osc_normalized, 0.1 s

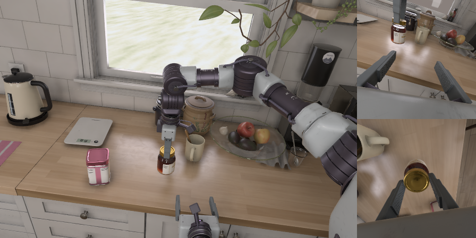R 487 -527 116, 0 -1 -100, -4 100 -1, 58. L 372 -341 79, 10 -98 -19, -99 -11 0, 98. Camera 434 208 712, 3 -85 -52, -99 -9 9

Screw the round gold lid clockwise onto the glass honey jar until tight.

[-0.097, 0.109, 0.002, 0.000, 0.000, 0.111, 0.24, 0.000, 0.000, 0.000, 0.000, 0.000, 0.000, -0.88]
